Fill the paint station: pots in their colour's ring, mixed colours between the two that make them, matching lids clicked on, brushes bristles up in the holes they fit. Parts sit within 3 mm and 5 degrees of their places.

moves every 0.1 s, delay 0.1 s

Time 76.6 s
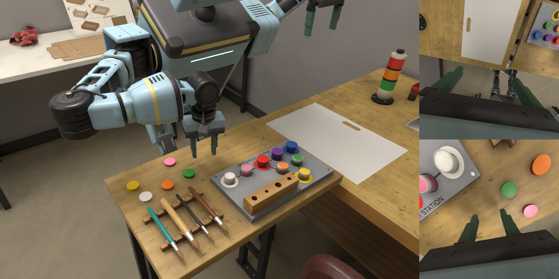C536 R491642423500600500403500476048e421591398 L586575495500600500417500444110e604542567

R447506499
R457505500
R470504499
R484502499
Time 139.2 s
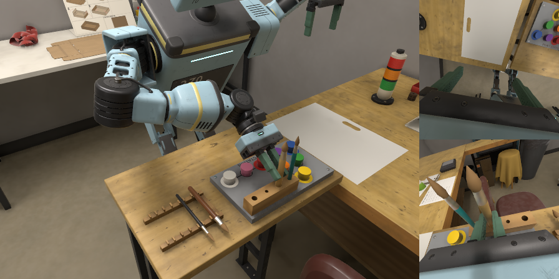C536 R542628384549551429417501444015e446583398 L586575495500600500417500444110e604542567

R500500500
hold
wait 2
R491497512501500501500
R482495523503500502500
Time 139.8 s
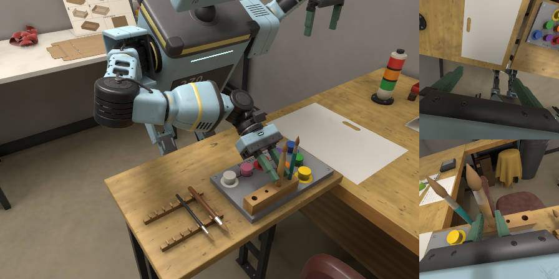C536 R542628384549551429417501444026e446583398 L586575495500600500417500444110e604542567

R477496518508500506500
R476501506513500510494e481486500 Le500500499
R476504496516500511500e479486501 Le500500499
R477505491517501511500
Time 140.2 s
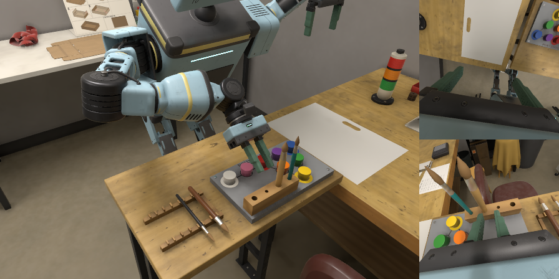C536 R534628391544563436418500443023e440579398 L586575495500600500417500444110e605542567

R477505490517500512500
R477505491516500512500
R477506490516500512500
R477506490516500511500
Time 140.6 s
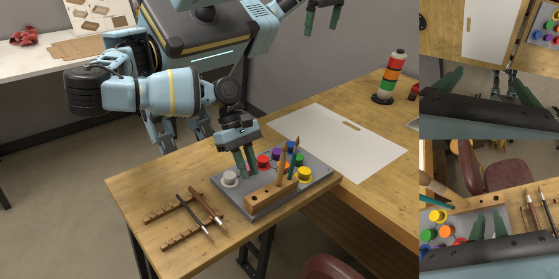C536 R522630387530584456417500444020e432576398 L586575495500600500417500444110e605542567

R477505490516500511500
R477505491517501512500
R477506491517501512500
R477506491516500512500
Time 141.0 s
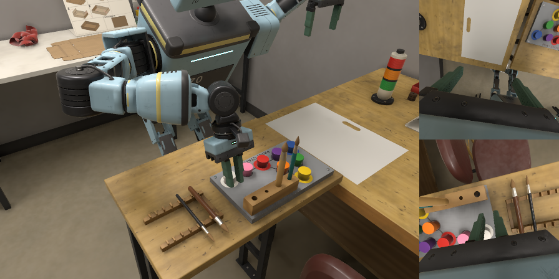C536 R513632383515596478417501444020e428576398 L586575495500600500417500444110e605542567

R477506490516500511500
R478506491516500511500
R477506491516500512500
R477505491516500512500
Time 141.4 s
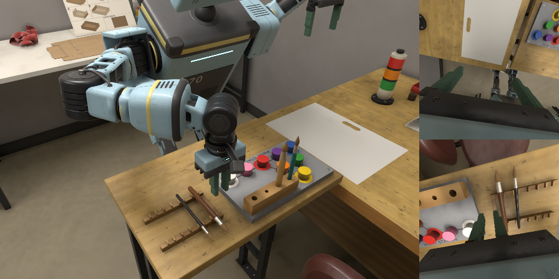C536 R503634379499600502418501443020e429578398 L586575495500600500417500444110e605542567

R477505491516500512500
R477506491516500512500
R478505491516501512500
R478505491515501511500
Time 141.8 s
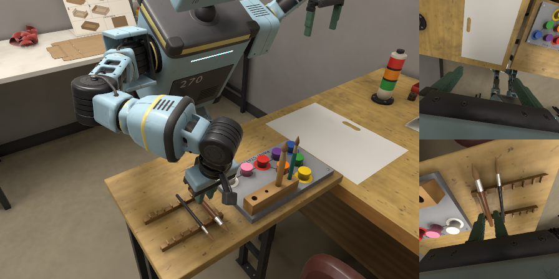C536 R493637375483595526418500443020e435581397 L586575495500600500417500444110e605542567

R483504493512500509500
R487503495509500507500
R493501497505500504500
hold
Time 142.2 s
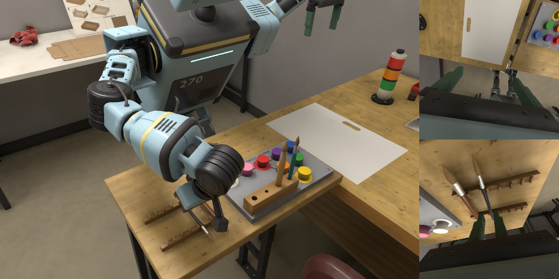C536 R487638372472587541417500444020e442585397 L586575495500600500417500444110e605542567

hold
hold
R500507500
R500513500
R500516500e501505500
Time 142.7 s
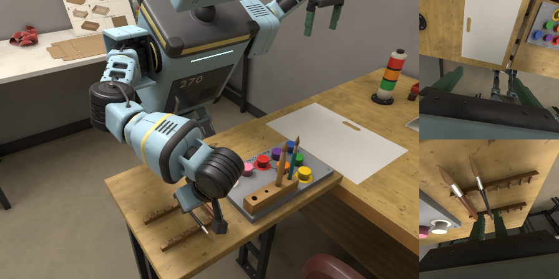C536 R487639372472587541417500444020e443586397 L586575495500600500417500444110e605542567

R501514499e503504500
R500511500e501503500
R500507500
R500503500
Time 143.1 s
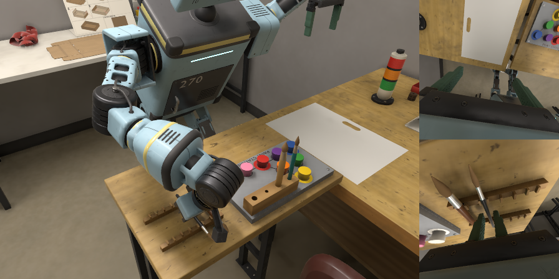C536 R487645372472586542417500444020e444588397 L586575495500600500417500444110e605542567

hold
R500500500500500500480
hold
hold
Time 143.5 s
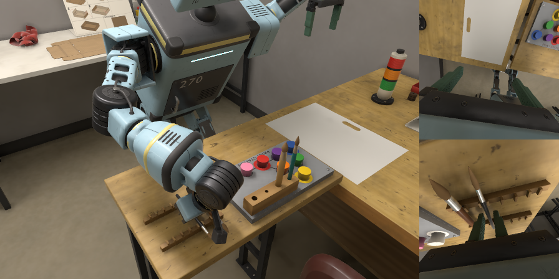C536 R487646372472586541417500444014e444588397 L586575495500600500417500444110e605542567

hold
hold
hold
R500491500
R501483500499500499500
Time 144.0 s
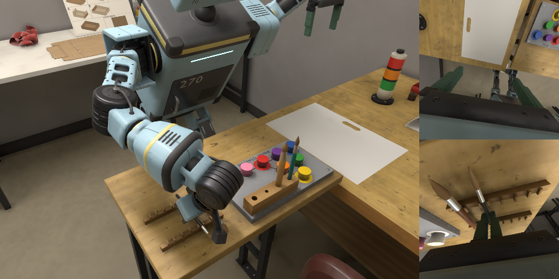C536 R486646372472586542417500444007e444588397 L586575495500600500417500444110e605542567

R508482501494500496500
R514486502489500493500
R517488502486500490500
R518487503485500489500
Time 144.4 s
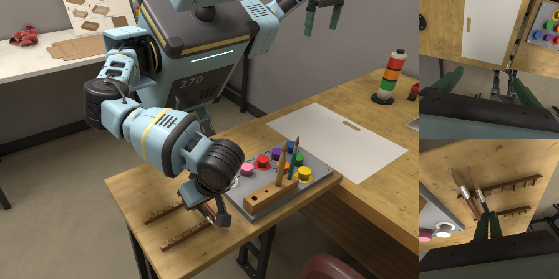C536 R491639372478592531417499444007e440584397 L586575495500600500417500444110e605542567

R519487503485500489500
R519487503485500489500
R519487502485500489500
R519487503485500490500
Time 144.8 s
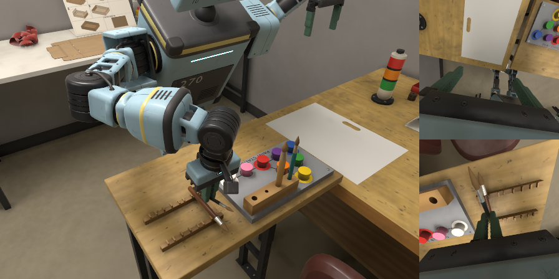C536 R498633374493599510417500444007e432579398 L586575495500600500417500444110e605542567

R519486503485500490500e491490502
R519486503485499489500e490488503
R519487502485499489500e492492502
R518488503485500490500e492494502
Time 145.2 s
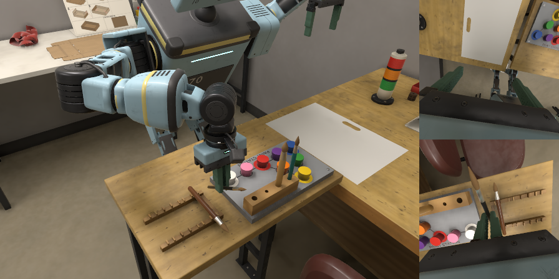C536 R506627375508599487417500444007e428575399 L586575495500600500417500444110e605542566

R520486503485500489500
R519488503485500489500
R519486503485500489500
R519486503485499489500
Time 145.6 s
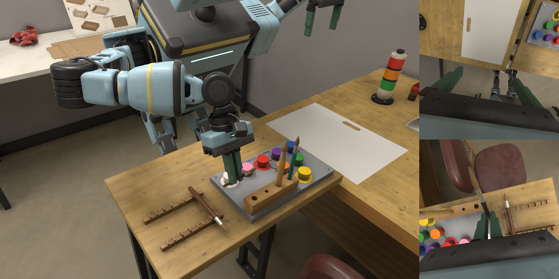C536 R515622376523591466417500444007e426572399 L586575495500600500417500444110e605542567

R519486503485499490500
R519487503485500490500
R520489503484500489500
R521492504484500489500
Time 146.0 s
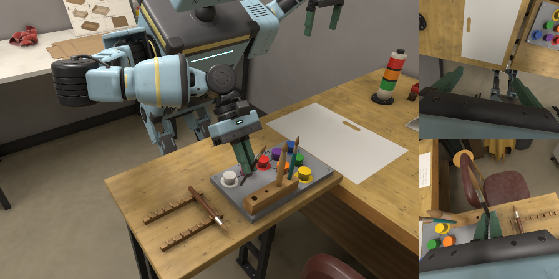C536 R523616377536577447417500444007e427572399 L586575495500600500417500444110e605542566

R522497504485499489500
R521502504486499490500
R517505504488500492500
R512504503491500494500
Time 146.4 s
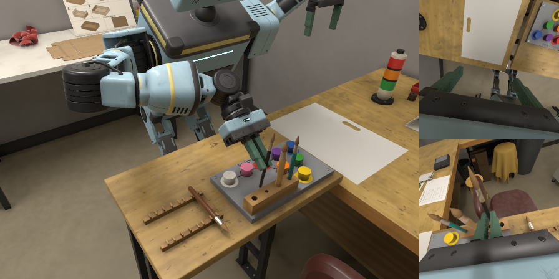C536 R531616379546557432417500444007e432574398 L586575495500600500417500444110e605542566

R506502501495500496500
R502501500
hold
R500500500
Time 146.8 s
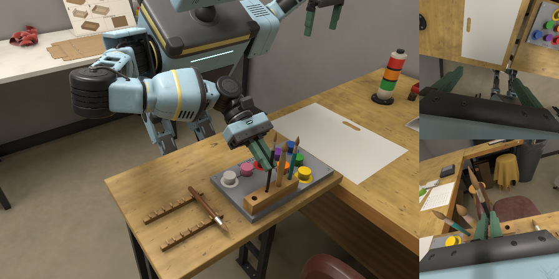C536 R534616379548551429417500444007e435577398 L586575495500600500417500444110e605542566

hold
R500502500e499497500
R499504501
R500507501
R500511500
R500513500
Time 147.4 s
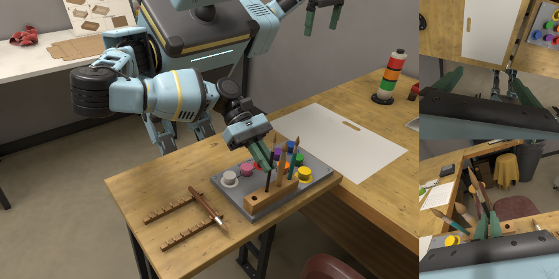C536 R534618380548551429417500444007e435577398 L586575495500600500417500444110e605541567

R500514500
R500515500
R500515500
R500512500
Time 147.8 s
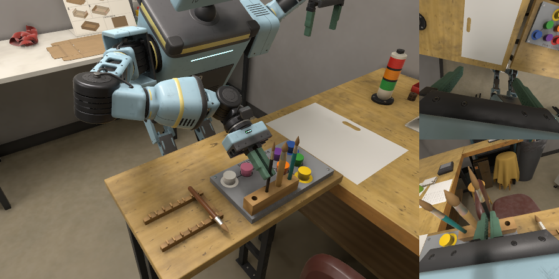C536 R534624380548551429417500444007e436580397 L586575495500600500417500444110e605541567

R500509500
hold
hold
hold
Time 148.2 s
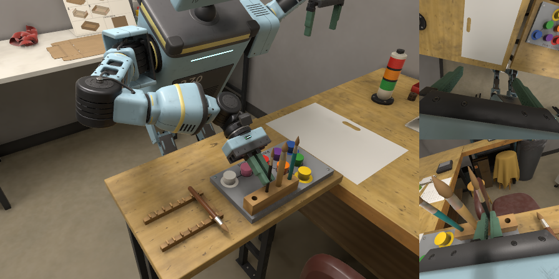C536 R534628380548551429417500444007e436582397 L586575495500600500417500444110e605541567

R500501500501499500511
hold
hold
hold
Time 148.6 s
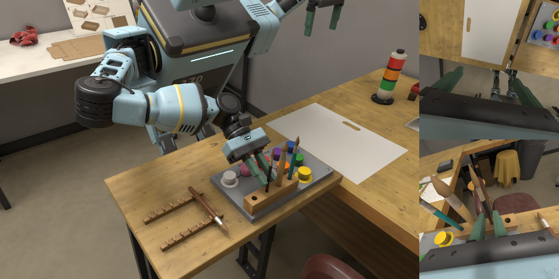C536 R534628380549551429418501443018e436583397 L586575495500600500417500444110e605541567

hold
R500500500
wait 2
R492498509502500502500
R484497517505501504507
R482498513509501507500
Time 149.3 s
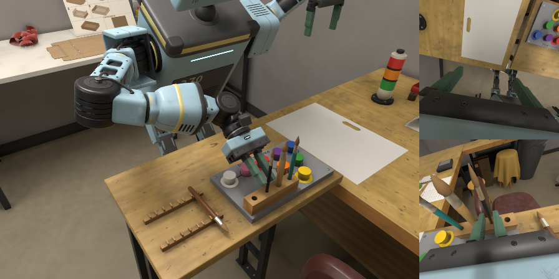C536 R533628381548553430418501443018e435582397 L586575495500600500417500444110e605541567

R483503505513500509500
R484504499516500511500
R484505497517500511500
R484505497516500511500
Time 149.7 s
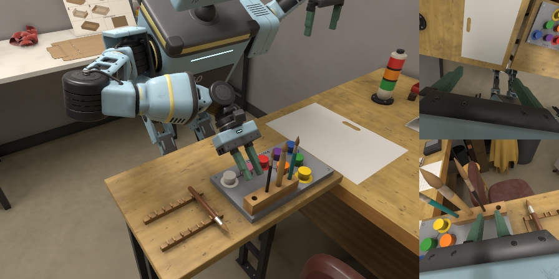C536 R525628385541569441417500444025e430578398 L586575495500600500417500444110e605541567

R484506497516500512500e496491502
R484506496516500512500
R485505496516501511500
R484505496516501511500
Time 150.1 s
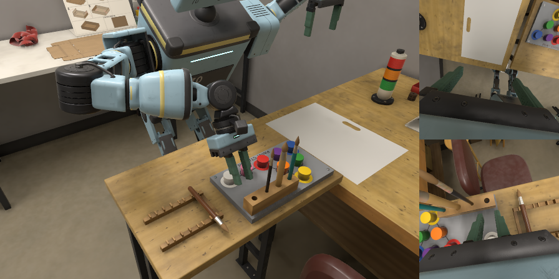C536 R519630383530585457418500443025e428575399 L586575495500600500417500444110e605542566

R484506497516500512500
R484506497516500512500
R484506497516500511500
R484506497516500511500
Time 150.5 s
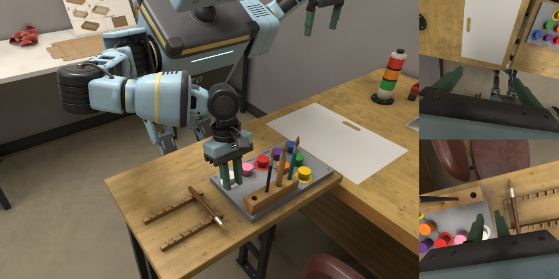C536 R512632382513597481417500444025e429575398 L586575495500600500417500444110e604542567

R484506497516500511500
R485505497516501512500
R484505496516501512500
R484506497516500511500
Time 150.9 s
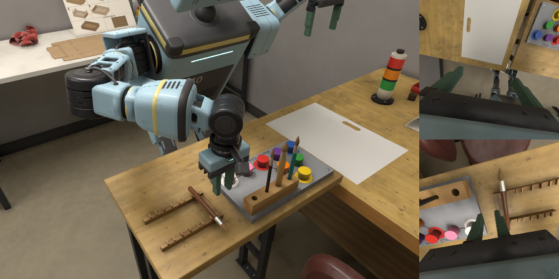C536 R505635380497600505417500444025e434578398 L586575495500600500417500444110e604542566

R484505497516500511500
R484505497516500512500
R485505497515500511500
R488505497512500509500e520506501
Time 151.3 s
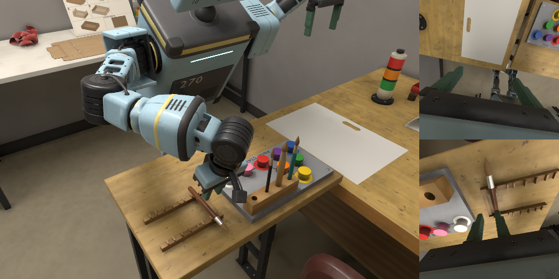C536 R498637379481594529417500444025e441581398 L586575495500600500417500444110e604542566

R491503498509500507500
hold
R498501500
R500500500500500500500
